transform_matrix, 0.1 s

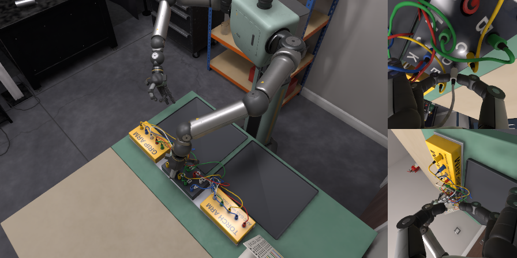R 614 -37 144, 38 78 -50, -69 -12 -71, 23, tips 0 -21 129, 23 102 129, 0 19 131, -23 101 130. L 708 318 76, 16 -19 -97, 61 79 -6, 8, tips 0 16 129, 23 -99 132, 0 -9 131, -23 -104 128. Base. Camera 914 938 1271, -27 -52 -81, -88 47 -1
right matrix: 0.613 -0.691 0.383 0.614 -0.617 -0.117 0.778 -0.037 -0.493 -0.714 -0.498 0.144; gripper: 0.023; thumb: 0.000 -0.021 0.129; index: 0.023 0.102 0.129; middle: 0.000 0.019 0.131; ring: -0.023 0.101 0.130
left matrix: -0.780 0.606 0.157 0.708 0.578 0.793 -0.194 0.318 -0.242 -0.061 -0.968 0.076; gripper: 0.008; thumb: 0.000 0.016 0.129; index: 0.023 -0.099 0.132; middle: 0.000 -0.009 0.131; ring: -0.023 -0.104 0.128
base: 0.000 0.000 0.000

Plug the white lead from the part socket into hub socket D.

right matrix: 0.613 -0.691 0.383 0.613 -0.617 -0.117 0.778 -0.036 -0.493 -0.714 -0.498 0.144; thumb: 0.000 -0.022 0.129; index: 0.023 0.103 0.129; ring: -0.023 0.103 0.129
left matrix: -0.779 0.607 0.157 0.706 0.578 0.792 -0.195 0.318 -0.243 -0.061 -0.968 0.072; gripper: 0.000; thumb: 0.000 -0.003 0.116; index: 0.023 -0.103 0.128; middle: 0.000 0.019 0.108; ring: -0.023 -0.103 0.128
